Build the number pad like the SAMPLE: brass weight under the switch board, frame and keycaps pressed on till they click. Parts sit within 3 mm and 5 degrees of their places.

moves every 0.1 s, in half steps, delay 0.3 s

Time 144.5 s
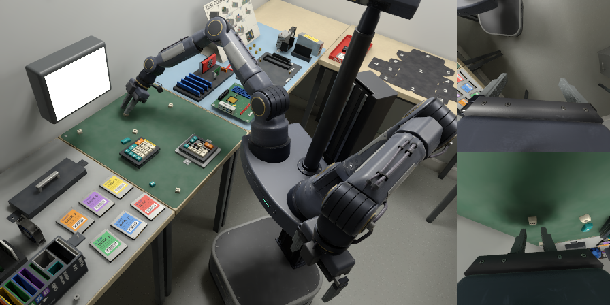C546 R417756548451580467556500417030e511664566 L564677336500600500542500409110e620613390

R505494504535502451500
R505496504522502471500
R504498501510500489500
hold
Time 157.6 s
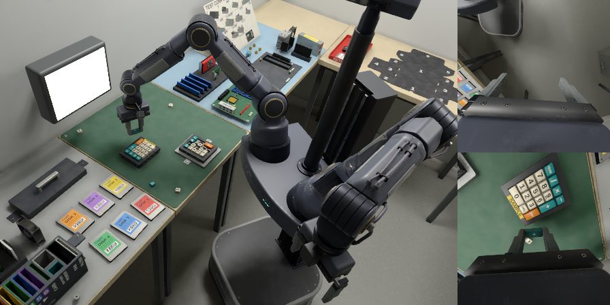C546 R440749509500600500415500448036e496638512 L564677335500600500542500409110e620613390

R619500503500560500500
R623500503500562500500
R621500502500562500500e556466504
R617500503499560497500e551470504
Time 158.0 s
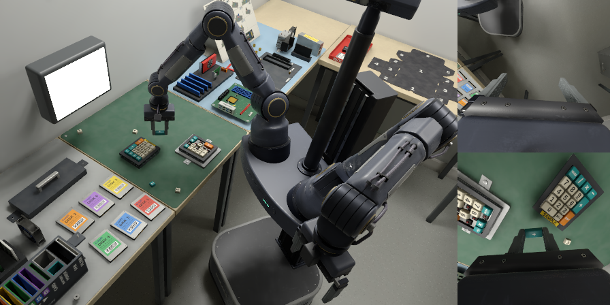C546 R464748509500600501401500489036e508627510 L564677335500600500542500409110e620613390

R606502503499554497500e544476500
R592504503500546500500
R566506503500534500500
R542508501501520498500
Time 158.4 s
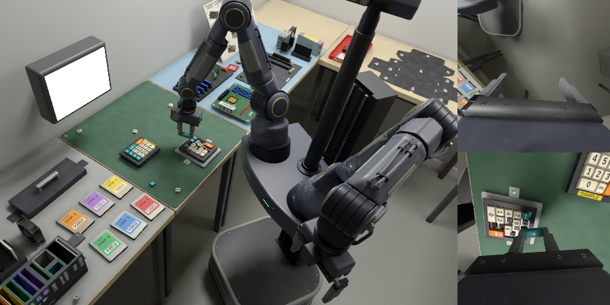C546 R489748509500600500406500533036e520619511 L564677335500600500542500409110e620613390

R520510502501510498500
R508508502
R500504500
R500502500
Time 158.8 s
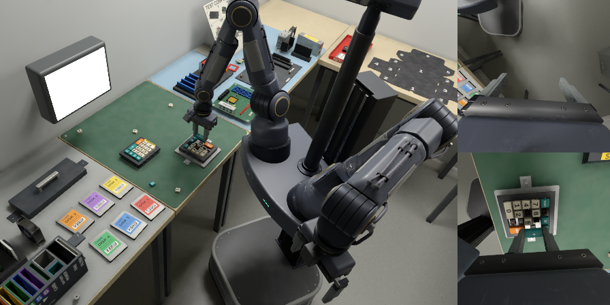C546 R501750509500600500415500553036e524616510 L564677335500600500542500409110e620613390

hold
hold
hold
hold
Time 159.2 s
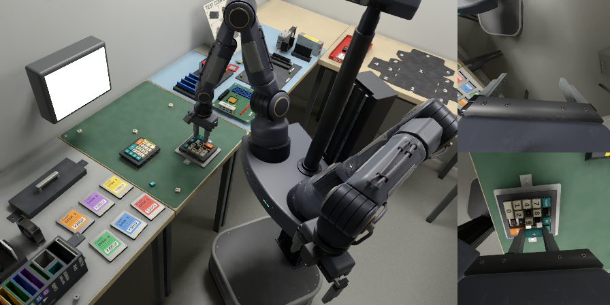C546 R501751509501600500415500553036e523617509 L564677335500600500542500409110e620613390

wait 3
R501504503499502502500
R501508504
R501510503
R501508503
R502506501
R502504501500500500510
